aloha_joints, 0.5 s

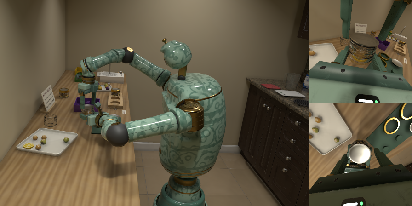R joints 129 24 -114 85 147 -99 116, 541 -129 1053, 0 -1 -100, -53 -85 0, 80. L joints 90 19 -104 104 -11 -41 -64, 542 -127 997, 60 -79 -12, -80 -60 1, 63. Torso joints 278. Base. Camera 398 1370 1596, -13 -94 -32, -99 10 10
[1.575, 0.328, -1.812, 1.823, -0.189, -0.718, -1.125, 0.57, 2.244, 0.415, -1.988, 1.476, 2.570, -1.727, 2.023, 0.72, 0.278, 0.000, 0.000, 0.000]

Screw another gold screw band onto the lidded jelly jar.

[1.574, 0.329, -1.812, 1.825, -0.189, -0.719, -1.125, 0.48, 2.238, 0.540, -1.914, 1.562, 2.557, -1.821, 1.751, 0.72, 0.278, 0.000, 0.000, 0.000]
